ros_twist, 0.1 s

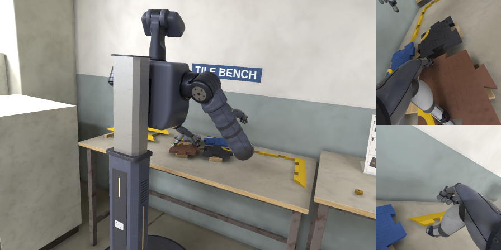R 574 -199 184, 50 2 -87, 76 -48 43, 70, tips 15 4 124, 21 89 125, 4 89 126, -12 89 121, -28 91 108. L 399 28 25, -4 -3 -100, -57 82 -1, 96, tips 15 31 112, 21 -117 117, 4 -120 117, -12 -126 108, -28 -109 99. Base. Camera -860 -682 530, 85 48 -24, 50 -86 6

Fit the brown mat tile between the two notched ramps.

right_twist: {linear: {x: 0.002, y: -0.005, z: -0.001}, angular: {x: 0.00, y: 0.00, z: 0.00}}
right_gripper: {position: 0.070}
right_thumb: {thumb_x: 0.000, thumb_y: 0.000, thumb_z: 0.000}
right_index: {index_x: 0.000, index_y: 0.000, index_z: 0.000}
right_middle: {middle_x: 0.000, middle_y: 0.000, middle_z: 0.000}
right_ring: {ring_x: 0.000, ring_y: 0.000, ring_z: 0.000}
right_little: {little_x: 0.000, little_y: 0.000, little_z: 0.000}
left_twist: {linear: {x: 0.000, y: 0.000, z: 0.000}, angular: {x: 0.00, y: 0.00, z: 0.00}}
left_gripper: {position: 0.096}
left_thumb: {thumb_x: 0.000, thumb_y: 0.000, thumb_z: 0.000}
left_index: {index_x: 0.000, index_y: 0.000, index_z: 0.000}
left_middle: {middle_x: 0.000, middle_y: 0.000, middle_z: 0.000}
left_ring: {ring_x: 0.004, ring_y: 0.011, ring_z: 0.003}
left_little: {little_x: 0.000, little_y: 0.000, little_z: 0.000}
cmd_vel: {linear: {x: 0.000, y: 0.000}, angular: {z: 0.00}}
